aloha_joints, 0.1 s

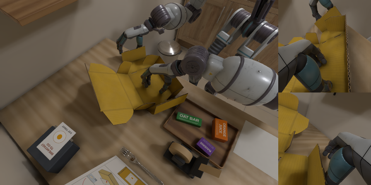R joints 17 18 -12 124 -16 -68 52, 626 -229 816, 37 4 -93, 84 -45 31, 63, tips 21 16 154, 30 99 155, 6 99 154. L joints 56 41 -56 114 43 -56 -11, 627 51 804, 25 8 -97, -42 91 -3, 56, tips 21 -20 153, 30 -96 154, 6 -97 155. Torso joints 488. Base. Camera 901 369 1381, -28 -48 -84, -86 50 0
[0.977, 0.717, -0.984, 1.981, 0.744, -0.985, -0.185, 0.47, 0.021, -0.020, 0.153, 0.030, -0.096, 0.154, 0.006, -0.097, 0.155, 0.291, 0.315, -0.216, 2.164, -0.275, -1.188, 0.902, 0.53, 0.021, 0.016, 0.154, 0.030, 0.099, 0.155, 0.006, 0.099, 0.154, 0.488, 0.000, 0.000, 0.000]

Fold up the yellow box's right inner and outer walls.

[0.964, 0.706, -0.997, 1.951, 0.731, -0.968, -0.193, 0.45, 0.029, -0.025, 0.154, 0.031, -0.102, 0.156, 0.006, -0.097, 0.155, 0.312, 0.265, -0.244, 2.143, -0.347, -1.221, 0.928, 0.53, 0.021, 0.016, 0.154, 0.030, 0.099, 0.154, 0.006, 0.099, 0.154, 0.487, 0.000, 0.000, 0.000]
